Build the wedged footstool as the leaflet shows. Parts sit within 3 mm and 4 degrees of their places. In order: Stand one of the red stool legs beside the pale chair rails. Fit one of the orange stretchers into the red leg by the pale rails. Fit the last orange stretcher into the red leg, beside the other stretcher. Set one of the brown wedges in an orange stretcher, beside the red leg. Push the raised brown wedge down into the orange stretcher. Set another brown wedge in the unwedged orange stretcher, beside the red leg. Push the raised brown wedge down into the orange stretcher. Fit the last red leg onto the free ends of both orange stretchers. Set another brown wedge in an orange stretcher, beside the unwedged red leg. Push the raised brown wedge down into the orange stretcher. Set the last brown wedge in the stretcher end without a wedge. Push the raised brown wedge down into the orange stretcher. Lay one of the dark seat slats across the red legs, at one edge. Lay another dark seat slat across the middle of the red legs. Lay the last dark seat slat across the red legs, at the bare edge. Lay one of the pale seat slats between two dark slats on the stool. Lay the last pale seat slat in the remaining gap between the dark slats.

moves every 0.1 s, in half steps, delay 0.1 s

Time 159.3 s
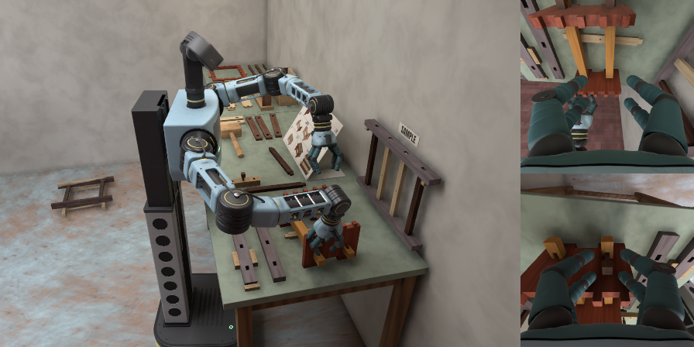C532 R550719497494597522404500470034t518475631i519525631m481525631r481475631e482654458 L557682556510594467596499529051t519534631i519466631m481465631r481534631e515632642

Rm500492501r500507502
hold
Rm500492501r500508501
Rm500490500r500510500
Rm500490499r500511499
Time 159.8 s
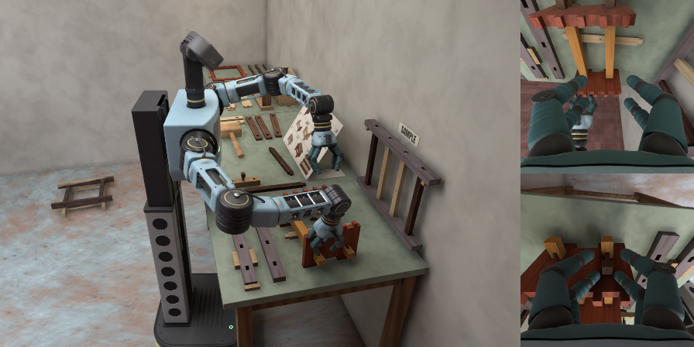C532 R550719497494597522404500470034t518475631i519525631m481516632r481484632e482654458 L557682556510594467596499529051t519534631i519466631m481465631r481534631e515632642

hold
hold
hold
hold
R498506502
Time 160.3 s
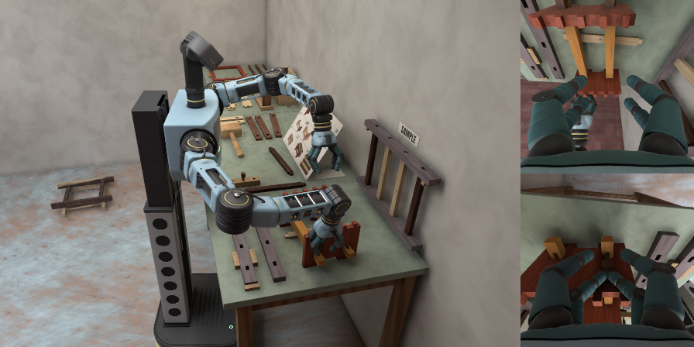C532 R550719497494597522404500470034t518475631i519525631m481508631r481492631e482654458 L557682556510594467596499529051t519534631i519466631m481465631r481534631e515632642

R498516502
R498524502
R496526502498500500500
R496532502
